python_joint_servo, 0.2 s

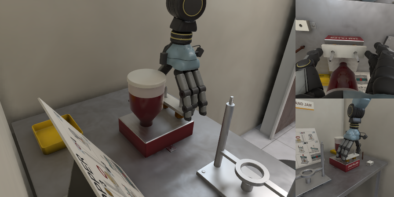R joints 18 36 19 107 -14 35 -108, 714 -32 907, 6 5 -100, -43 90 2, 131, tips 0 -80 176, 30 95 176, 0 74 179, -30 94 176. Torso joints 498. Camera 911 572 1268, -16 -85 -50, -98 18 1
arm.servo_j([0.322, 0.637, 0.325, 1.872, -0.241, 0.614, -1.881])
arm.gripper.move(0.131)
arm.move_thumb(0.000, -0.080, 0.176)
arm.move_index(0.030, 0.095, 0.176)
arm.move_middle(0.000, 0.074, 0.179)
arm.move_ring(-0.030, 0.094, 0.176)
torso.move(0.498)

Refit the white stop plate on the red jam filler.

arm.servo_j([0.320, 0.644, 0.322, 1.874, -0.245, 0.603, -1.879])
arm.gripper.move(0.116)
arm.move_thumb(0.000, -0.072, 0.178)
arm.move_index(0.030, 0.096, 0.176)
arm.move_middle(0.000, 0.061, 0.181)
